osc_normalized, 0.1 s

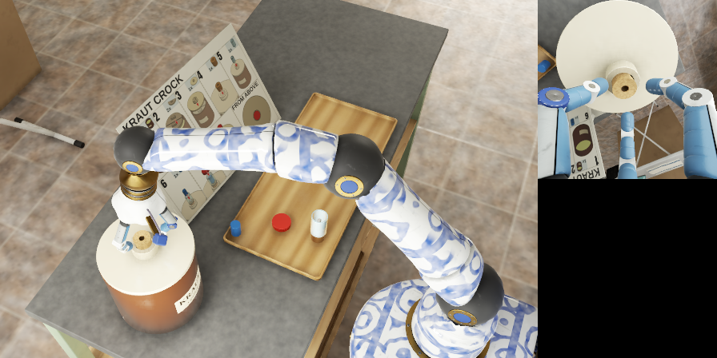R 646 131 1115, 18 5 -98, 89 43 18, 51, tips 0 -34 147, 28 17 146, -29 16 146. Base. Camera 154 560 2068, 27 -54 -80, -90 -43 -2

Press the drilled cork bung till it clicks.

[-0.008, 0.019, -0.003, -0.034, -0.029, 0.191, 0.25, 0.000, -0.006, 0.003, 0.008, 0.004, -0.001, 0.000, 0.000, 0.000, 0.000, 0.000, 0.000]
